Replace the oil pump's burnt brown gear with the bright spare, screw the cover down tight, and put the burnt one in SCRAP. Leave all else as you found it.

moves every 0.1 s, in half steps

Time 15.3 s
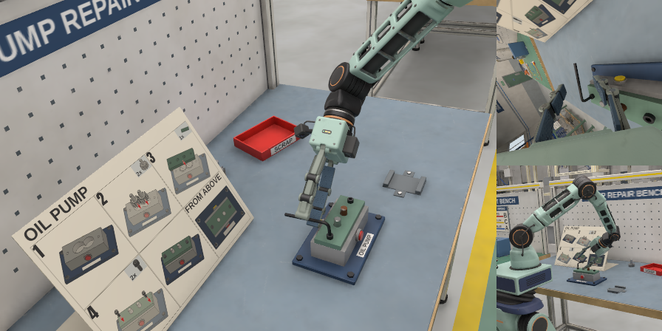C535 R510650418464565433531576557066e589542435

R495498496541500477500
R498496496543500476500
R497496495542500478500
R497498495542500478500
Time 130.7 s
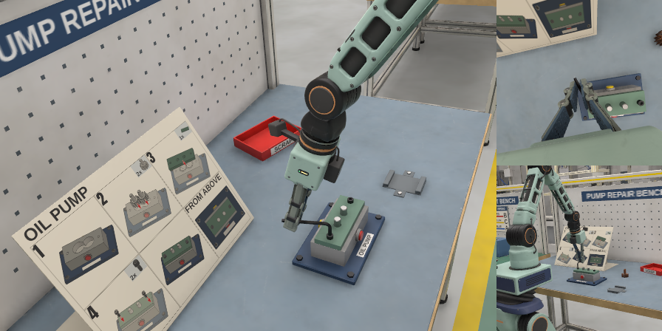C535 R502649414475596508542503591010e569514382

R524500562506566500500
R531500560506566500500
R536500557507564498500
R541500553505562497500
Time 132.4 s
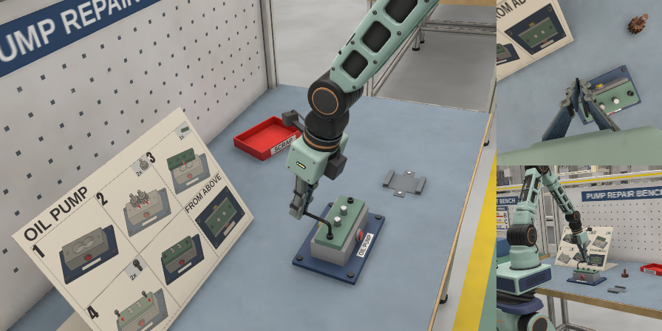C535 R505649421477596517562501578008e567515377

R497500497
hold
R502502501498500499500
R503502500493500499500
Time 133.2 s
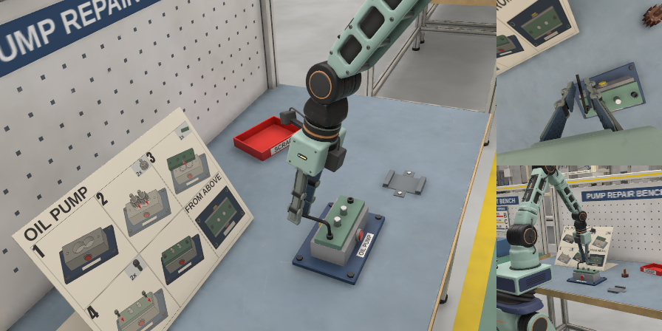C535 R506650420477597503559511580022e570516389

R512504495452496504500
R511502496452496507500
R511504499453496510500
R510502498454496514500
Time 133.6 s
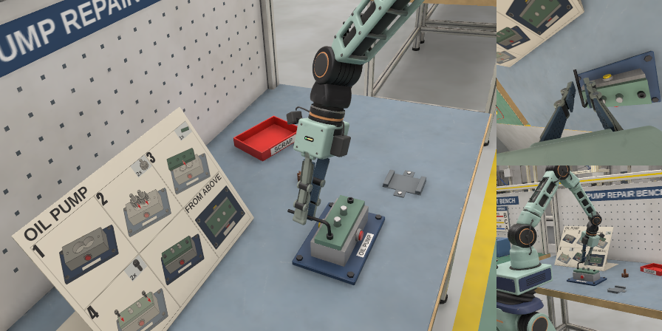C535 R509650420474590466555543571022e572522406

R508502499456498518500
R509502502459500521500
R507502504459502523500
R505500504462502526500
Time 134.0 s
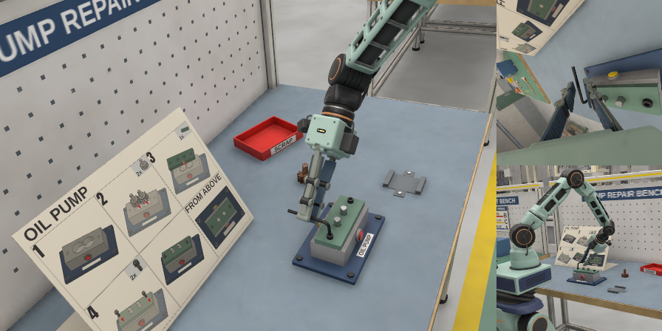C535 R510651420462570440546571554022e577534423

R505500504467504524500
R504500501475504518500
R503502500484502513500
R500500500492500506500
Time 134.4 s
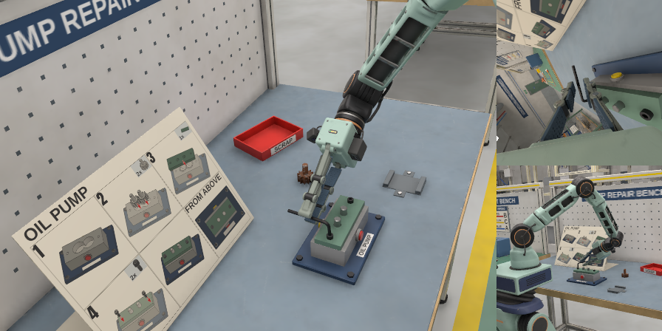C535 R511650420452552429536585538022e582544434

hold
R502500501500500500500
hold
hold
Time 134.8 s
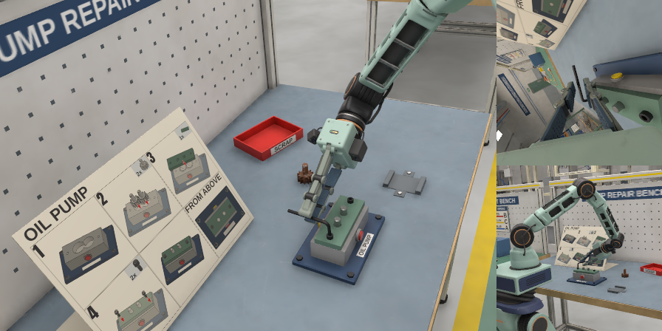C535 R511650420452550428535586537022e583545435

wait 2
R500500497498500499500
hold
R501500498498500499500
R500500500498500499478
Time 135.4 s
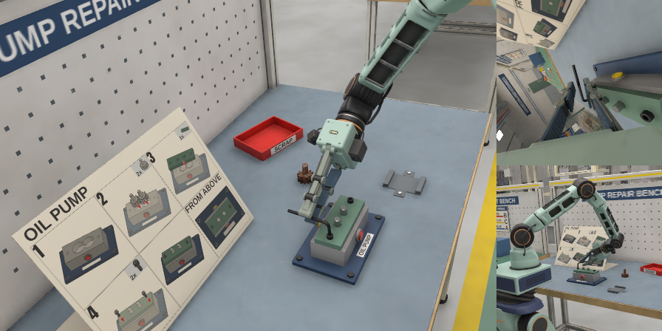C535 R511650420452550428536586536022e582545435

R500500500
hold
hold
hold
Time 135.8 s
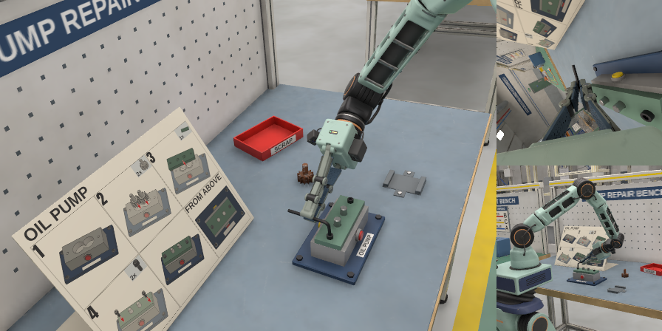C535 R511650420452550428536586536005e582545435

hold
hold
hold
R504496498505500507500
R505492497510500513500
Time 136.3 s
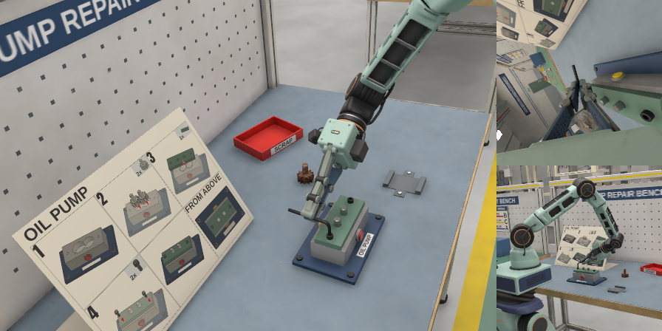C535 R511650420450550429533587538005e583544435

R504490498508500509500
R501490498
R500488500
R503480503497502497500
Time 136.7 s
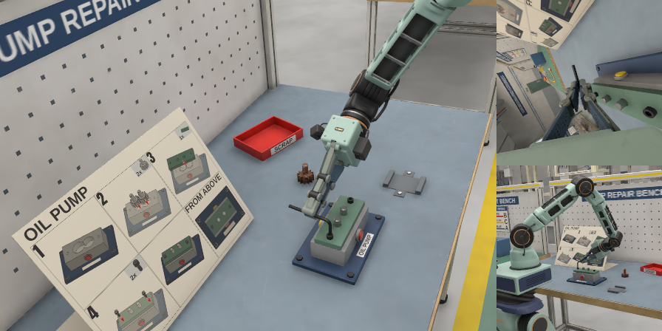C535 R512647420449550430531587539005e585542433

R512466513487512478500
R525456526478522458500
R537472537475530445500
R549496541474536441500
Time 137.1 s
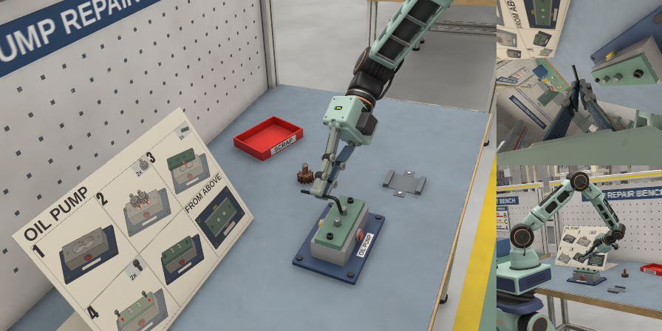C535 R517641425452555431558579522005e585535428

R555510544474542441500
R555510544477542444500
R555510544478544442500
R555510544478546442500
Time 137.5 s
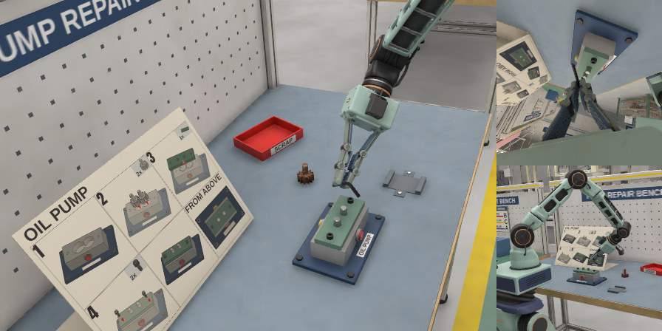C535 R530643435457563436589542481005e584534427

R555510544478548445500
R555510544478548445500
R555510544480550446500
R555510544483550446500
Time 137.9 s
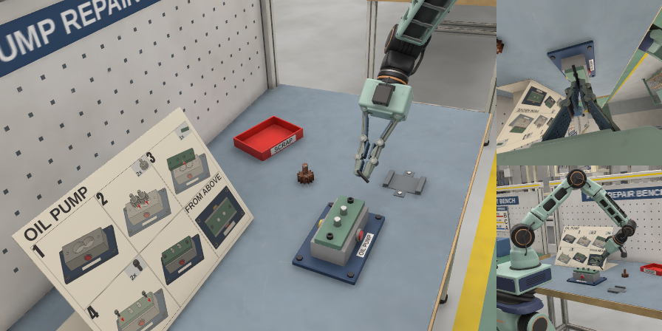C535 R542645445461570440583500445005e582534426

R555510544483552446500
R555510544483554449500
R553510542484556450500
R555510544486556452500
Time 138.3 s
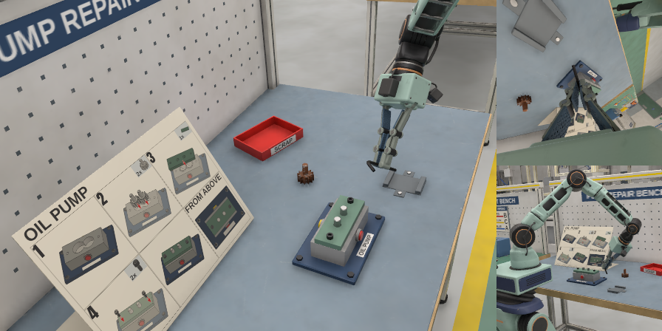C535 R554647454466577446548465420005e580535426

R554510545487558453500
R555510544486558454500
R555508544488560456500
R555512544490560455500
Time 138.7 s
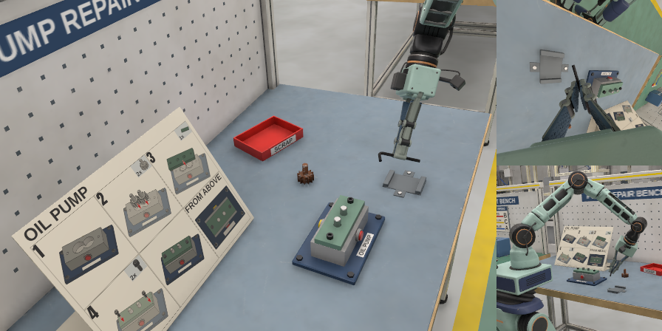C535 R565649463470582451502449414005e579538428

R552528541491558458500
R543546536491550464500
R528566523495532478500
R511574509499512492500
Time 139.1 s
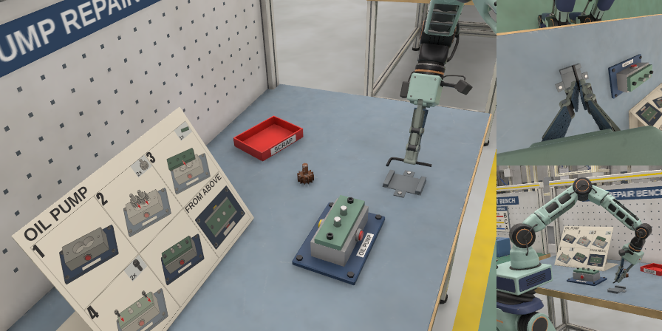C535 R574661470475586455459449425005e576546432

R502564501
R500546500501500498500
R500526500
R500512500
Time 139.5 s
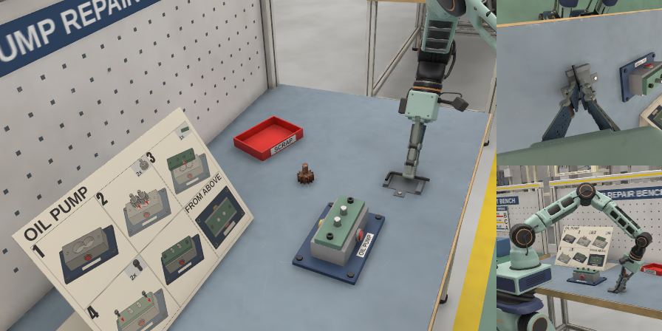C535 R574669470476586456458450424005e575552436

hold
hold
R501502498500500500512
hold
